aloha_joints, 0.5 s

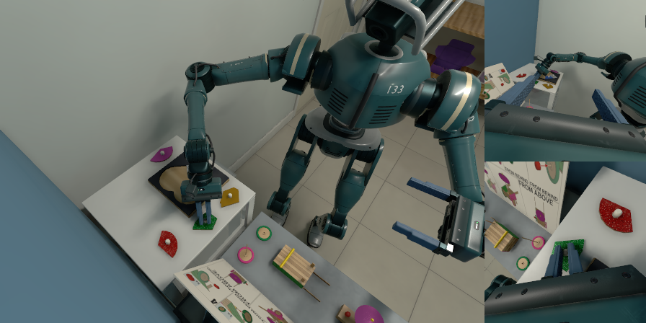R joints 64 65 -71 98 -101 53 0, 549 -297 905, 47 30 -83, 53 -85 -1, 12. L joints 43 30 -7 98 -57 89 -43, 435 135 1155, -15 -99 -7, -99 15 4, 110. Torso joints 379. Base. Camera 814 -81 1619, -56 -23 -79, -42 91 3
[0.745, 0.529, -0.130, 1.702, -0.994, 1.551, -0.753, 1.00, 1.124, 1.134, -1.241, 1.719, -1.758, 0.923, 0.006, 0.11, 0.379, 0.000, 0.000, 0.000]

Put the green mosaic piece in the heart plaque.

[0.745, 0.529, -0.130, 1.703, -0.994, 1.551, -0.752, 1.00, 1.178, 1.239, -1.194, 1.835, -1.792, 1.017, 0.196, 0.00, 0.379, 0.000, 0.000, 0.000]
